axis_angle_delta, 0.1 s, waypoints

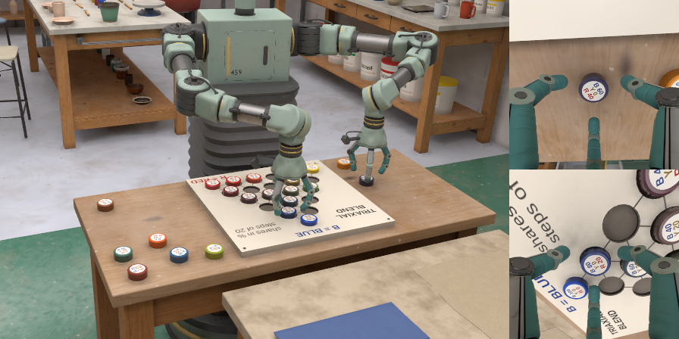R 575 -13 49, 0 0 -100, -64 76 0, 71, tips 0 -44 147, 37 21 147, -38 22 146. L 406 303 41, 0 0 -100, -81 -58 0, 78, tips 0 47 147, 41 -23 146, -41 -24 147. Base. Camera 2012 -537 853, -87 26 -42, 27 96 4

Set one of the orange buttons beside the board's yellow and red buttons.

right position: 0.8 -5.3 2.0; rotation: 0.44 0.88 0.19 0.1; gripper: 7.8; thumb: 0.0 -0.3 0.0; index: 0.3 0.2 0.0; middle: -0.3 0.2 0.0
left position: 0.0 0.0 0.0; rotation: 0.06 -0.35 -0.93 0.9; gripper: 7.8; thumb: 0.0 0.0 0.0; index: 0.0 0.0 0.0; middle: 0.1 0.0 0.0
base: 0.0 0.0 0.0
